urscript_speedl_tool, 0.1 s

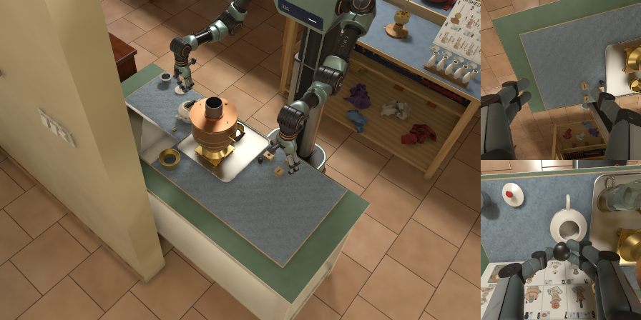R -219 1460 1543, 0 100 0, 77 0 -64, 17, tips 0 -18 145, 12 16 146, -12 16 146. L 202 1283 975, 0 100 -1, -57 1 82, 92, tips 0 55 145, 12 -55 146, -12 -54 147. Base. Camera 1664, 3 80 61, 100 -4 0

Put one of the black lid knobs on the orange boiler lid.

speedl(in_tool([0.000, 0.000, 0.000, 0.00, 0.00, 0.00]), a=5) # right
rq_move(250) # right
set_thumb([0.000, 0.000, 0.000]) # right
set_index([0.000, 0.000, 0.000]) # right
set_middle([0.000, 0.000, 0.000]) # right
speedl(in_tool([0.000, -0.003, 0.002, 0.00, 0.00, 0.00]), a=5) # left
rq_move(69) # left
set_thumb([0.000, 0.000, 0.000]) # left
set_index([0.000, 0.000, 0.000]) # left
set_middle([0.000, 0.000, 0.000]) # left
set_base([-0.110, 0.261, 0.00])
